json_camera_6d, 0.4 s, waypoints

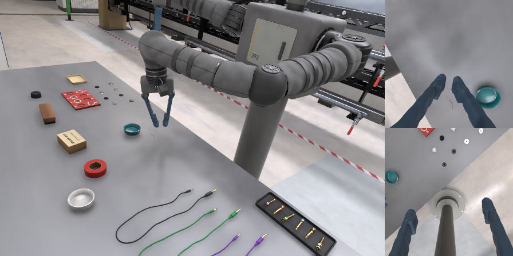R -141 -358 1004, -14 84 52, -15 -54 83, 124. L -108 -21 870, 1 84 54, -99 8 -12, 13. Camera 524, 14 -84 -52
{"right": {"position": [-0.141, -0.358, 1.004], "rotation": [-0.979, -0.040, -0.200, -0.148, -0.536, 0.831], "gripper": 0.124}, "left": {"position": [-0.108, -0.021, 0.870], "rotation": [0.143, 0.537, -0.832, -0.990, 0.084, -0.116], "gripper": 0.013}}

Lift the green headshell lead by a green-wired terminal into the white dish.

{"right": {"position": [-0.141, -0.358, 1.004], "rotation": [-0.979, -0.039, -0.200, -0.149, -0.535, 0.832], "gripper": 0.124}, "left": {"position": [-0.116, -0.009, 0.879], "rotation": [0.203, 0.534, -0.821, -0.979, 0.111, -0.170], "gripper": 0.013}}
